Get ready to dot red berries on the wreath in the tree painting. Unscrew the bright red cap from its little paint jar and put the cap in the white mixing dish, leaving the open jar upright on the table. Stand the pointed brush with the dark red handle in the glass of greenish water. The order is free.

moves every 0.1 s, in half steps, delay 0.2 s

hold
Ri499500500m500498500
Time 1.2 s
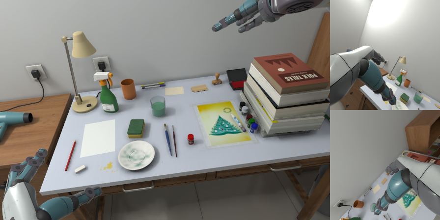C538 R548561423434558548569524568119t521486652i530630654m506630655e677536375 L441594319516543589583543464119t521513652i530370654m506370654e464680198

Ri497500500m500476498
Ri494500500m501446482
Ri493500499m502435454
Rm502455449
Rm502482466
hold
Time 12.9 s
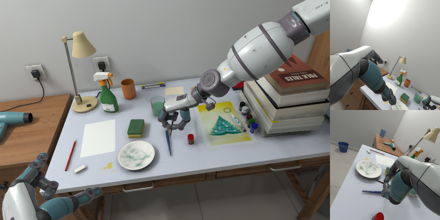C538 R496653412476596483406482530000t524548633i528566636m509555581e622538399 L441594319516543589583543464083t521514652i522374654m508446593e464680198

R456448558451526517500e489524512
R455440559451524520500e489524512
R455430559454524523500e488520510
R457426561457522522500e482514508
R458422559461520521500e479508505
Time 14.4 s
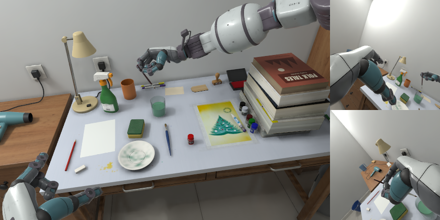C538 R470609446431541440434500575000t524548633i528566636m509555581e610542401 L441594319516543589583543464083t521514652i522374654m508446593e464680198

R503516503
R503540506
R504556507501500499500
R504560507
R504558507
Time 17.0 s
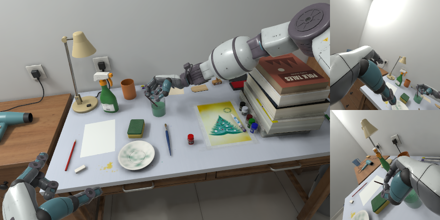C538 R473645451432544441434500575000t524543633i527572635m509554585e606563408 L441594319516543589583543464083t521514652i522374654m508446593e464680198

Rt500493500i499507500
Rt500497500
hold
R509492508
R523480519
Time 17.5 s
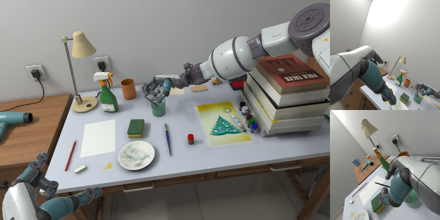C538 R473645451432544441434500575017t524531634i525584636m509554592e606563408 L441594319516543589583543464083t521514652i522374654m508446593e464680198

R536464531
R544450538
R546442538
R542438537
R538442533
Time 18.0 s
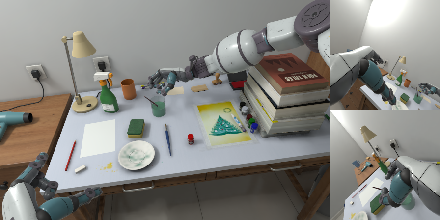C538 R481636458432544441435500576017t524531634i525585636m509554592e611557407 L441594319516543589583543464083t521514652i522374654m508446593e464680198

R533448529
R528456523
R520464519
R513480512
R504490504
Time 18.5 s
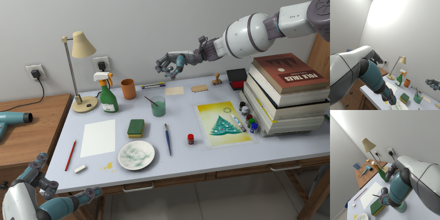C538 R491622466432544441435500576017t524531634i525585636m509554592e614550405 L441594319516543589583543464083t521514652i522374654m508446593e464680198

hold
hold
hold
Rt501499502i500502503m500500502
Rt501492511i500512513m499502517
Rt501478518i503529518m498519543
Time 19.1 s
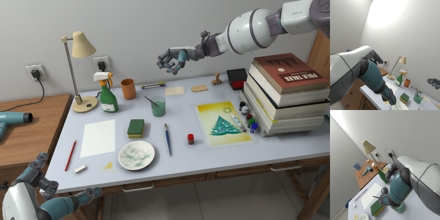C538 R492620467432544441434500575017t524531634i525585636m509554592e615550404 L441594319516543589583543464083t521514652i522374654m508446593e464680198

Rt499465515i503537512m499557555
Rt500467507i506528504m501569540
Rt498478500i506513500m502544516
Rt497491499i505504500m502524501
Rt498497499
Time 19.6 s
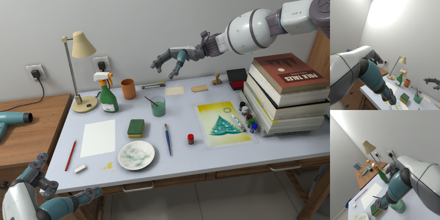C538 R492620467432544441434500575109t524492653i530628654m508616655e615550404 L441594319516543589583543464083t521514652i522374654m508446593e464680198

hold
hold
R504498490507492498500t499505501i500497501 L515508517500498497500t500499500i500501500
R509496479514484500500t499508501i500493501m500496500 L531518534500498494500t500496501i500505500
R513496471520478499500t500510501i500491501m500493500 L547528550498496493500t500493501i500507500
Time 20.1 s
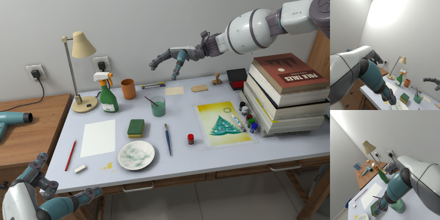C538 R492620466433545441434499575119t522487652i534629654m509630655e615549404 L441594319516543589583543464083t521514652i522375654m508446593e464681199

R516496466524474498500t500510500i500490500m500490500 L553532558497494492500t500491501i500506499
R514496461524470498500t500511500i500491500m500490500 L553536561498494490500t500490500i500506498
R514496461524470498500t500511500i500490500m500489500 L553538561498494490500t500490500i500507499
R514500461525472496500t500511500i500490500m500489500 L556540561498496490500t500490500i500508500
R514502461525472496500t500511500i500490500m500489500 L558542558498496490500t500490500i500509500
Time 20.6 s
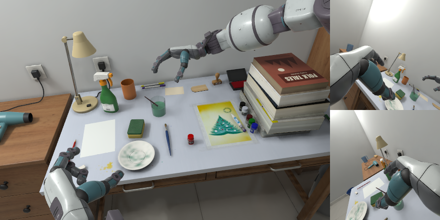C538 R496620457447558438419487556091t522503653i534614655m509617655e616547403 L454603333516542589587536467064t522501653i522388655m508446593e474689216

R514504461524470498500t500511500i500490500m500490500 L558544555498494490500t500489500i500510500
R513506460524470498500t500503500i500490500m500490500 L558544552498494490500t500489500i500511500e538518533
R514510459524470498500t500502500i500496500m500495500 L557546554498494490500t500489500i500505500e517508516
R514510459524470498500t500502500i500497500m500495500 L554548554497496492500t500498500i499500500e510502512
R514512459523472497500t500503500m500496500 L554548554497496492500t500495499i500508499m500500499e506500511
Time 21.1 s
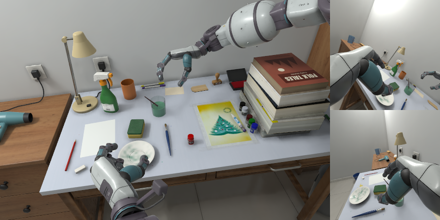C538 R501621447465573442407478529062t522517653i534597655m509600655e617543402 L470614349515542589592527472039t522484653i522403655m508446593e486695227

R513516460524472495500t500501500i500498500m500499500 L554550554498496490500t500501500i500501500m500500501e495494509
R514518459525470496500t500508499i500495499m500496499 L552552552498496490500t500497500i500501500m500500501e488492510
R514520459524470498500t499500500i500499500m500499500 L550552552498496490500t500493500i501507500m500500499e491492516
R517524458524472498500t499500500i500501500 L550554552498496490500t501483498i502517498m500501496e488490519
R517524458524472498500t500498500 L551554551497496492500t500501500i500499500m500499500e484486520
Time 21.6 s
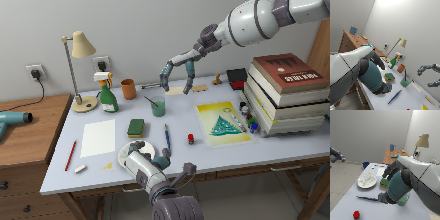C538 R506626436481587454403477497051t522522653i533593654m509595654e617539400 L484628364515542589595518475033t522480653i522406654m508446593e486694230

R516526457524472498500 L550554549497496492500t499506501i498491501m500500502e494490524
R514528459524472498500 L548556551498496490500t499508501e525506529
R516532457525472496500 L548558551498496490500e548518531
R516536457525472496500 L550558549497496492500i500499500e557522529
R516536457524472498500 L547558547498496493500e559520528
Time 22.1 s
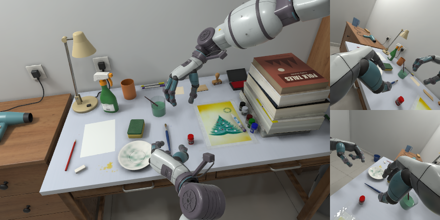C538 R511634425492596472407483467054t521521653i534595655m509595655e618534397 L498643378515542590597510479031t521478653i521406655m509446593e490694237

R517538458523472497500 L544556547500496492500e554518524
R517538461523474497500 L541552541498496493500e547514523
R513534466521476498500 L535544536500496494500e542510520
R510526471516482498500 L528536529500498494500
R508520477510486498500 L522526521498498496500
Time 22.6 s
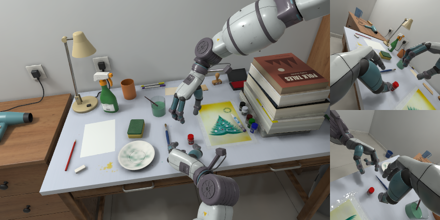C538 R515645415499600493419495442054t521520653i534595655m509595655e617530395 L509658391515542589598502483032t521478653i522406655m509446593e503699244

R504512487506492500500 L512514511
hold
hold
hold
L500510514t500496500i500504500
